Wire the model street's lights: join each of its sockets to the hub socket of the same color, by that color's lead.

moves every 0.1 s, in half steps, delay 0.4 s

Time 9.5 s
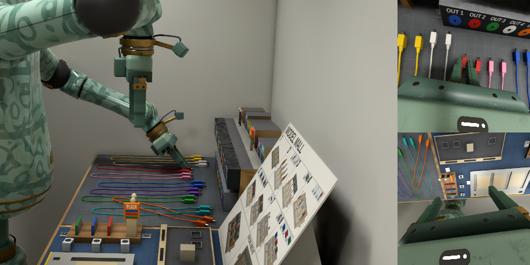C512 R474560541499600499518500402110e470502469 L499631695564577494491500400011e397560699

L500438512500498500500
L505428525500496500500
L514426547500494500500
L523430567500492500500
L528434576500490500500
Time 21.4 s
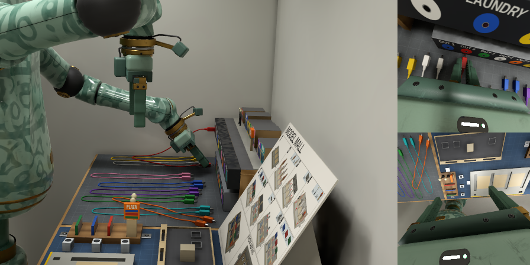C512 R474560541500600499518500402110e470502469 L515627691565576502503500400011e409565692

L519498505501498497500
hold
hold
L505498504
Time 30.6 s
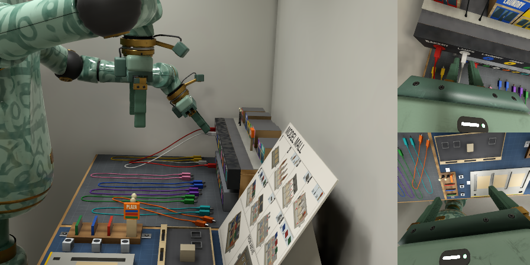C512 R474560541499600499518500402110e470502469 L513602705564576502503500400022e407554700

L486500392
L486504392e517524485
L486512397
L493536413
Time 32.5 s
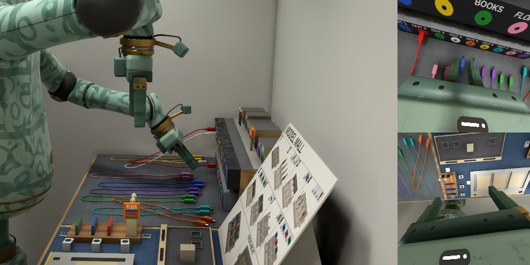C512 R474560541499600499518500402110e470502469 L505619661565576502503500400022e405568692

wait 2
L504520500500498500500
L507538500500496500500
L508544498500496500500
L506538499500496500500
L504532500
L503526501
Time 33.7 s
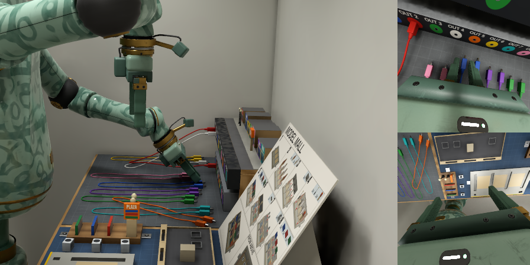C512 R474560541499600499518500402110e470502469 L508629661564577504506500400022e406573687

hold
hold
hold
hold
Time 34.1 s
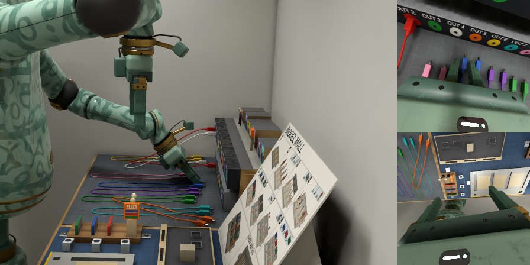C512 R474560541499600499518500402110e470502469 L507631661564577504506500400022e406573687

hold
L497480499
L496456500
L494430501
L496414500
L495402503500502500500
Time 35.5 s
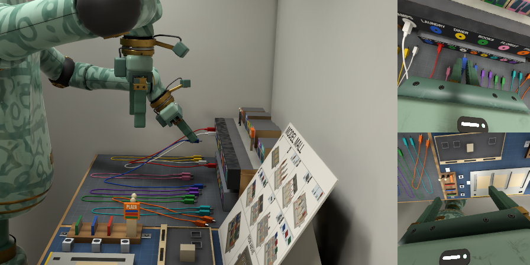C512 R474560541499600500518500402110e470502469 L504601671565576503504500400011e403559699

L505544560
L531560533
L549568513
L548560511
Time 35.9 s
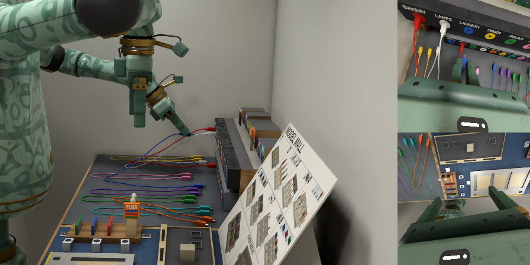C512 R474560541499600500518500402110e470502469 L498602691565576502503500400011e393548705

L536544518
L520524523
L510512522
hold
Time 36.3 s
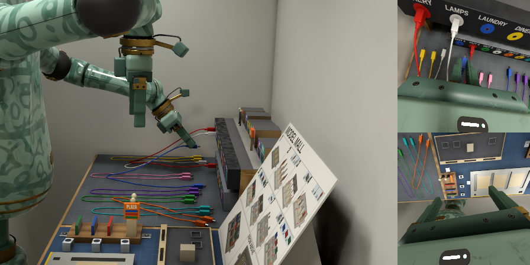C512 R474560541499600499518500402110e470502469 L506617698564577501503500400011e400556701

L500500504
hold
hold
hold
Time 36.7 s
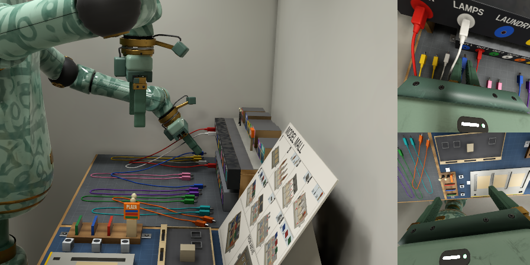C512 R474560541500600499518500402110e470502469 L509620702564576502503500400011e403558699

L506512499
L515526498
L521532500
L522526501
L522516501
L522506499
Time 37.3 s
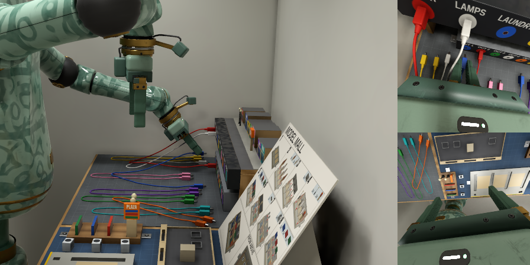C512 R474560541499600499518500402110e470502469 L509621702564576502503500400011e404559698

L525500499
L525500499
L524498502
L530498503
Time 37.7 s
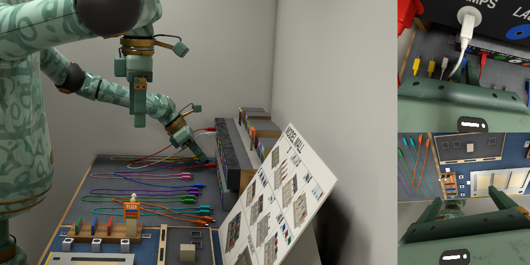C512 R474560541499600499518500402110e470502469 L514627702564576501503500400011e409562694

L525500504
L523500503501498497500
hold
hold
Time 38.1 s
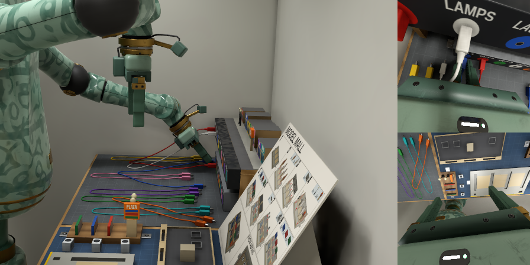C512 R473560541500600500518500402110e470502469 L517627702563577501502500400011e415563692

L506500503
L499500503501498497511
L497500502
hold
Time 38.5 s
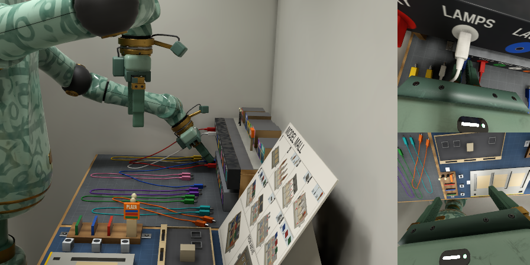C512 R473560541500600500518500402110e470502469 L518627702563577501502500400011e415563691

hold
hold
hold
hold
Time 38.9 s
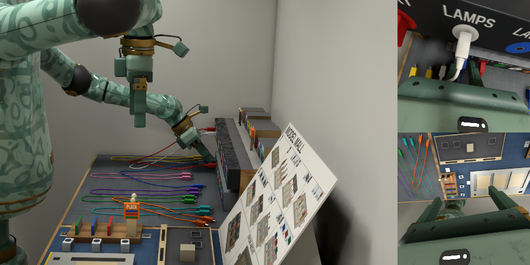C512 R474560541499600499518500402110e470502469 L518627702564577502503500400022e414563692

hold
hold
hold
hold
L481486499
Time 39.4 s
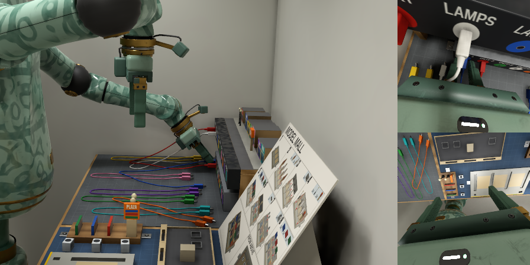C512 R474560541499600499518500402110e470502469 L518627702564577502503500400022e414563692

L464468498
L446450499
L436436498
L430426495
L431422485
L445432458
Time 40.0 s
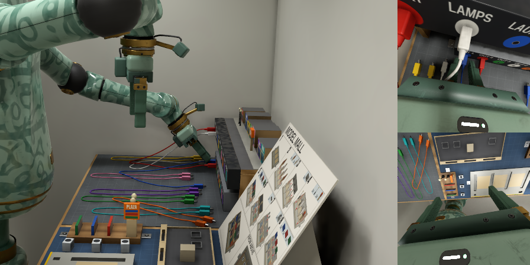C512 R474560541499600499518500402110e470502469 L515624703564577502503500400022e409562695

L464444431
L488466408
L506482395
L517490390498500501500
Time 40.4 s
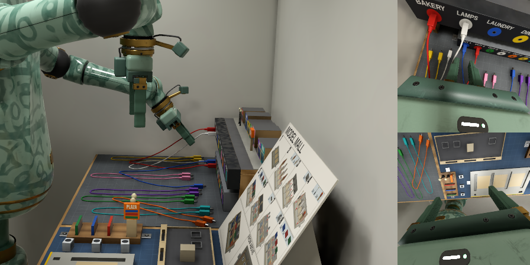C512 R474560541499600499518500402110e470502469 L500608701565576503504500400022e393548705

L518492392
L518494392
L518500397500498500500
L520526412
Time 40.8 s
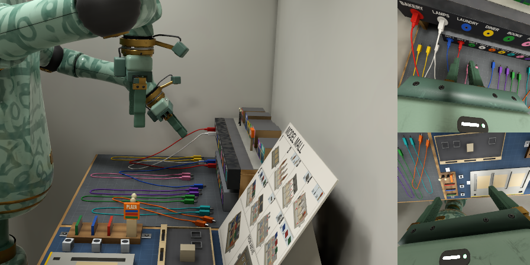C512 R474560541499600499518500402110e470502469 L497602684564577503504500400022e393549705

L521558432
L517574462e516540465
L511572487
L504556500
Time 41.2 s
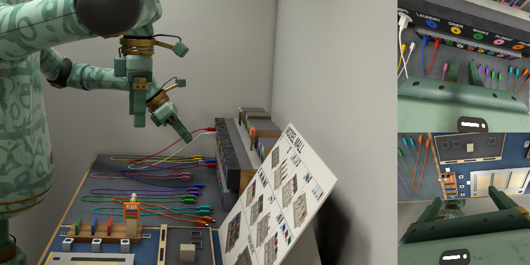C512 R474560541500600499518499402110e470502469 L502601660564577503505500400022e406564695

L503536501
L501516502
hold
hold
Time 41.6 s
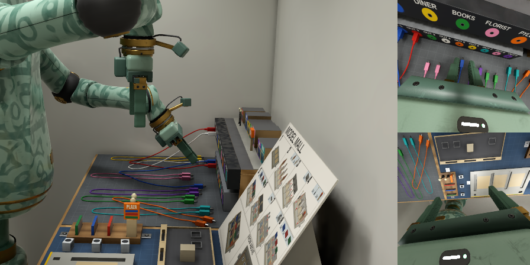C512 R474560541500600499518500402110e470502469 L505614653564577503505500400022e408569690

hold
hold
L503514501
L507528500500498500500
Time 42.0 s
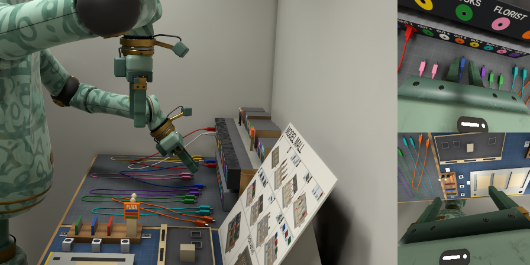C512 R474560541499600499518500402110e470502469 L505619653564577503505500400022e408571688

L506536499
L506534499
L504530500
L504526500
L503522501
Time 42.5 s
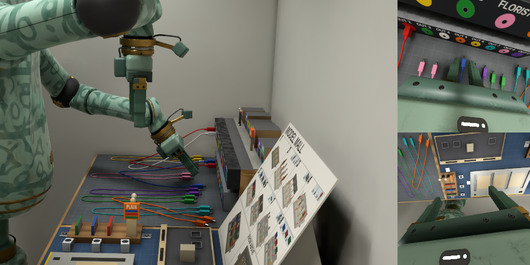C512 R474560541499600499518500402110e470502469 L506622653564577503505500400022e408572687

L502518499
L500510500
hold
hold
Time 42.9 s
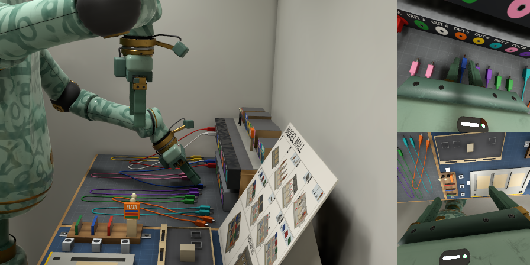C512 R474560541499600499518500402110e470502469 L507628653564577504505500400022e409575685

L498502501500500500478
hold
hold
hold
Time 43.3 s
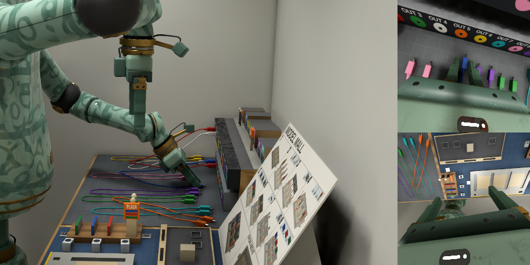C512 R474560541500600499518500402110e470502469 L508631653564577503505500400022e409575684

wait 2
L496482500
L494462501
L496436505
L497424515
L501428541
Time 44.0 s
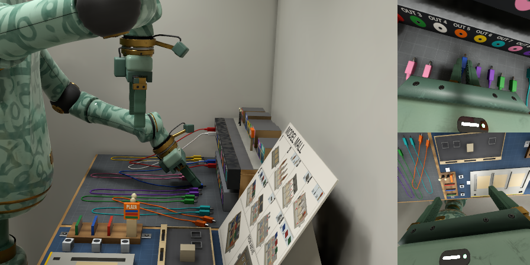C512 R474560541499600500518500402110e470502469 L508631653564576503505500400011e409575684

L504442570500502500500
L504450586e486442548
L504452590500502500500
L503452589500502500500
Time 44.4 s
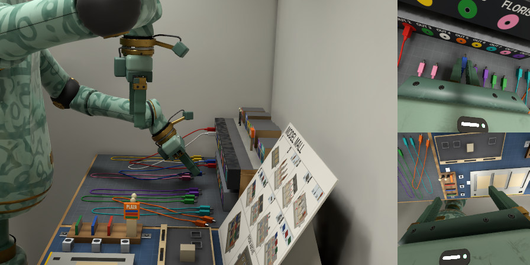C512 R474560541499600500518500402110e470502469 L507618655564577503505500400012e408570690

L503454584
L505458576
L503468561
L502478543
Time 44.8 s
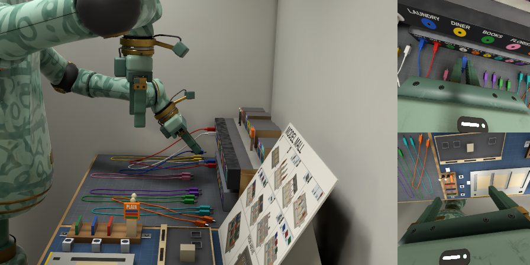C512 R474560541499600499518500402110e470502469 L508608673564577502504500400011e404558699

L500484528
L501490513
L499496505502502499500
hold
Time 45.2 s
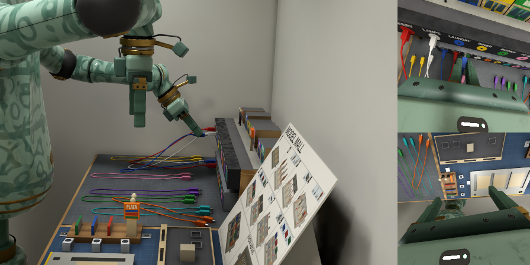C512 R474560541499600499518500402110e470502469 L508601686564577502503500400011e403553702

L499500498500500500500
hold
hold
hold
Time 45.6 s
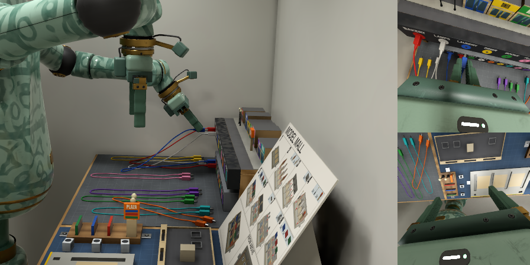C512 R474560541499600499518500402110e470502469 L509598690564576502503500400011e402551703

hold
L507512500
L516524500
L521530500
L522528499
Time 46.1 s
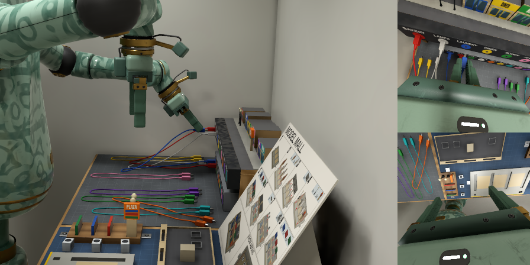C512 R474560541499600499518500402110e470502469 L509599690564577502503500400011e402551703

L522518499
L523508500
L524500502
L526498501
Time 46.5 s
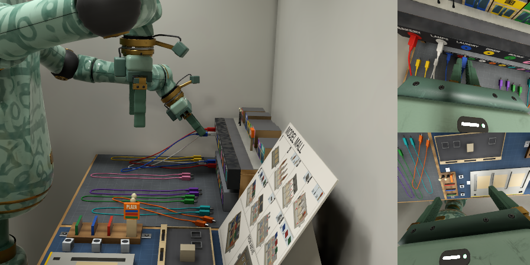C512 R474560541499600499518500402110e470502469 L512603690564577502503500400011e406555700

L525498499
L529500502
L524500502
hold
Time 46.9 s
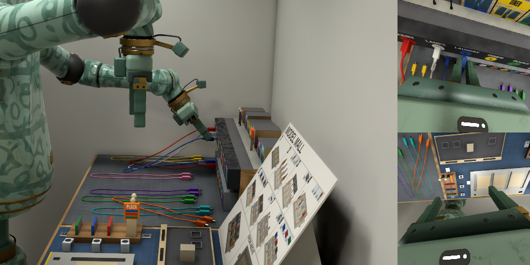C512 R474560541500600499518500402110e470502469 L516605690564577502503500400011e410556698

hold
L505500501
L497500502501500497511
L496500500
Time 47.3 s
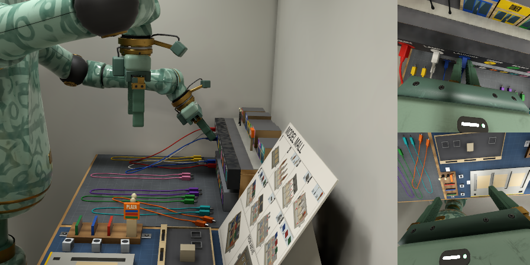C512 R473560541500600500518500402110e470502469 L518605690563578502503500400011e412557697

hold
L497498499499500498500
hold
hold
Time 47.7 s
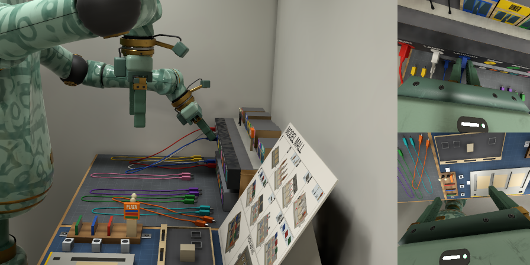C512 R474560541499600499518500402110e470502469 L518605690563577502503500400022e411557697

hold
hold
L483486498
L467474496
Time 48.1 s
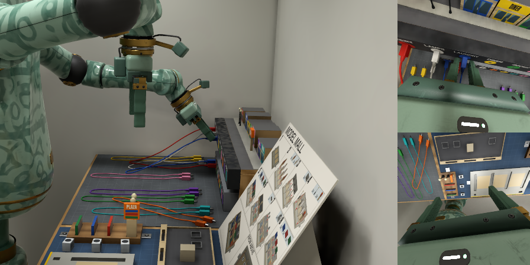C512 R474560541499600499518500402110e470502469 L518605690564577502503500400022e411557697

L453470483
L447478464
L459488434
L472496409
L482500395500502500500
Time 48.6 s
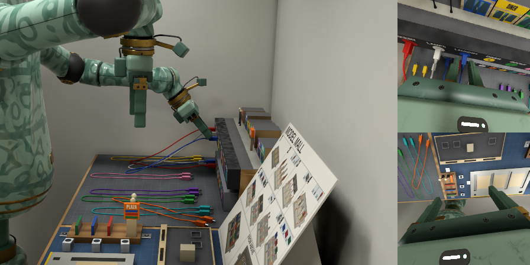C512 R474560541499600499518500402110e470502469 L515603690564577502503500400022e408555699

L482502395
L482502395
L482502395
L483504396
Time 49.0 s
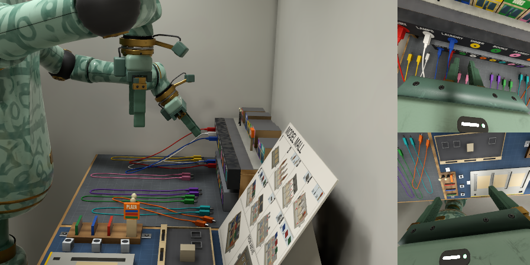C512 R474560541499600499518500402110e470502469 L506600678564577502503500400022e403554701

L484512398
L491536413
L498562437e513540460
L503572466
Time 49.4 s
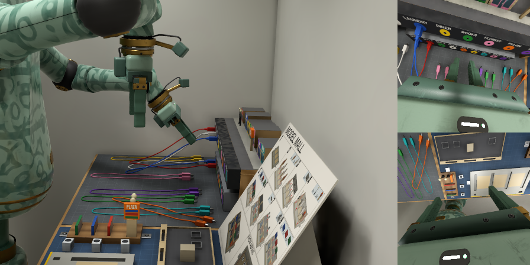C512 R474560541499600499518500402110e470502469 L503600656564576502502500400022e407562696

L506568487498502501500
L506552499
L504532500
L500516500
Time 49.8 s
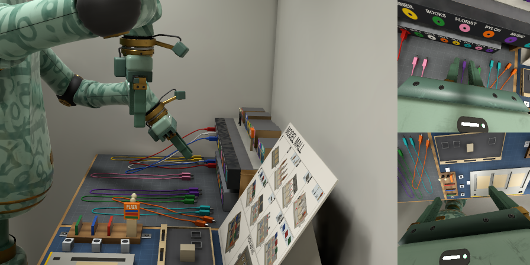C512 R474560541500600499518500402110e470502469 L501609637564577502502500400022e413572685

hold
hold
L500498500
hold
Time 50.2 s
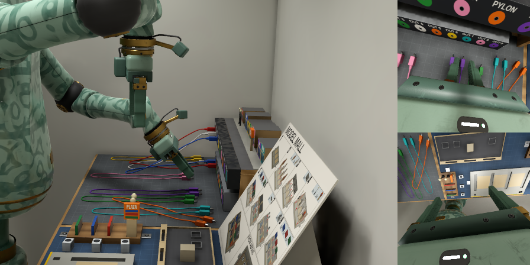C512 R474560541499600499518500402110e470502469 L503618636564577501501500400022e412574683

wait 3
L503514501502500499497
L506528499502498499500
L506536499
L506532499499498498500
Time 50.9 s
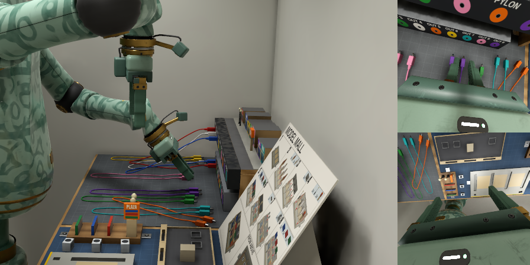C512 R474560541499600499518500402110e470502469 L502619636564577501501500400022e412575683

L505530501
L503526501
L502522499
L502518499
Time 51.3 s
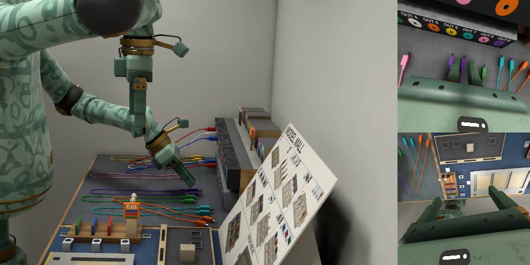C512 R474560541499600499518500402110e470502469 L504625636564577502502500400019e412576681

L501510502
hold
hold
L500502500501500502481
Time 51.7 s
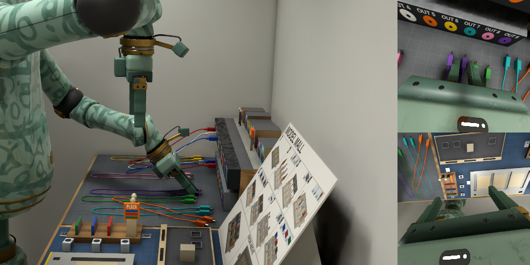C512 R474560541499600499518500402110e470502469 L505630636565576502503500400019e412578679

hold
hold
hold
hold
hold
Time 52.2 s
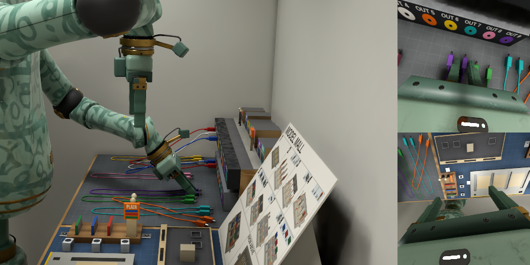C512 R474560541499600499518500402110e470502469 L505631636565576502503500400017e412578679

L497480502
L496458500
L498434489
L503430473e523488500
L514452441
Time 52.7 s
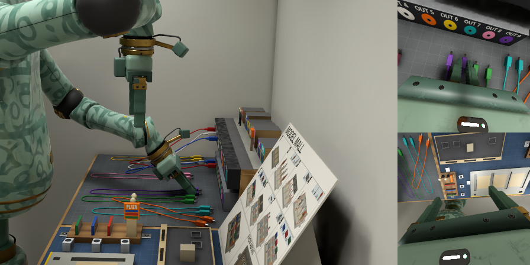C512 R474560541499600499518500402110e470502469 L505631636564577502503500400011e412578679

L525482416
L526500410
L523504424
L514510452
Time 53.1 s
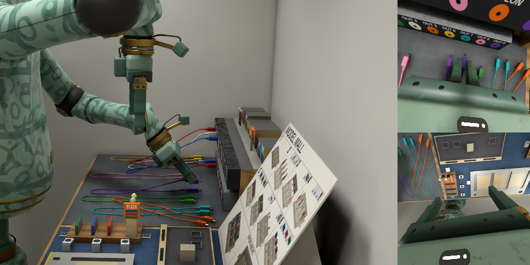C512 R474560541499600499518500402110e470502469 L504619634564577502503500400011e414577680

L507516480
L501514495
hold
hold
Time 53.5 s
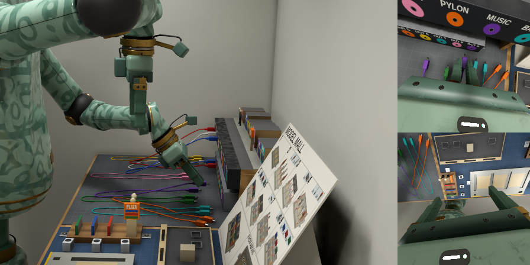C512 R474560541499600499518500402110e470502469 L509618617564577502503501400011e422581667

hold
hold
L507512500
L514524501
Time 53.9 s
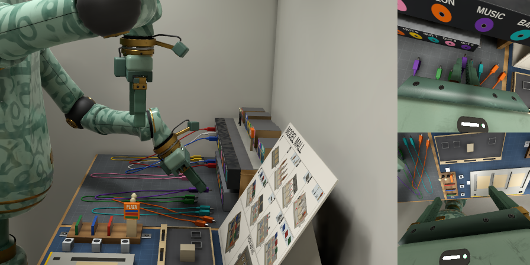C512 R474560541499600499518500402110e470502469 L510620614564577502503501400011e423582664

L519528501
L522524501
L522516501
L523508500e518490494
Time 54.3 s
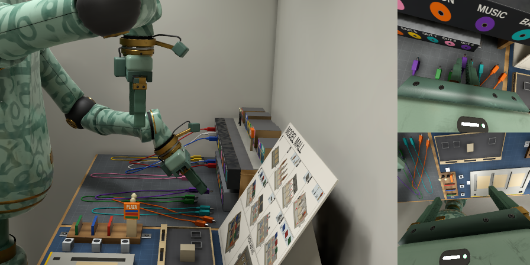C512 R474560541499600499518500402110e470502469 L512623614564577502503500400011e424582663

L523502500
L523498500
L524498502
L529500502499500498500
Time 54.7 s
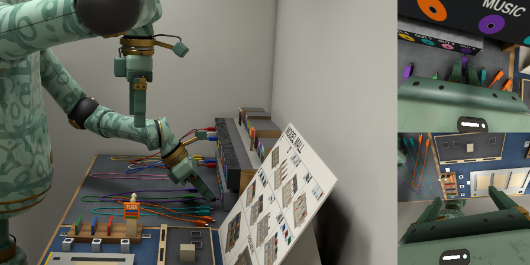C512 R474560541500600499518500402110e470502469 L517627614564577502503501400011e427581661

L522500501
hold
hold
hold
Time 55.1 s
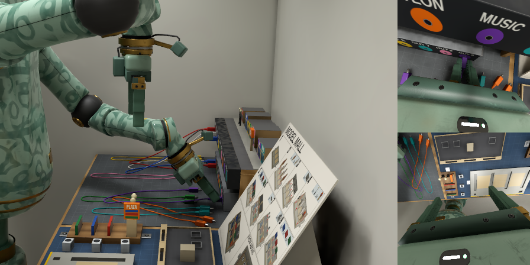C512 R473560541500600499518500402110e470502469 L520626614564577502502500400011e429580660

L505500501
L497500502499500498511
L496500500
hold
